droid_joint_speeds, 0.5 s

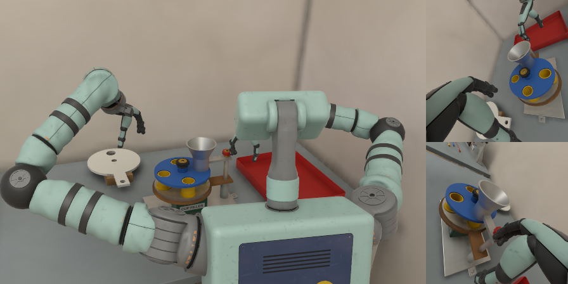R joints 107 63 -69 107 116 -68 44, 522 -42 181, -10 11 -99, 66 75 1, 57, tips 13 2 104, 21 74 105, 7 70 105. L joints 81 98 -28 110 140 -97 37, 472 294 283, 0 0 -100, -82 57 0, 81, tips 13 10 103, 20 -89 104, 5 -90 105. Torso joints 144. Base. Camera -591 305 812, 87 -19 -45, -19 -98 5

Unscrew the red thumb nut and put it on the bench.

[0.00, -0.10, 0.00, -0.19, 0.03, -0.03, -0.10, 0.23, 0.000, 0.000, 0.000, 0.000, 0.005, 0.001, -0.003, 0.006, 0.002, -0.01, 0.02, 0.01, 0.01, 0.01, 0.01, 0.00, 0.00, 0.000, 0.000, 0.000, 0.000, 0.000, 0.000, 0.000, 0.000, 0.000, 0.000, 0.000, 0.000, 0.000]
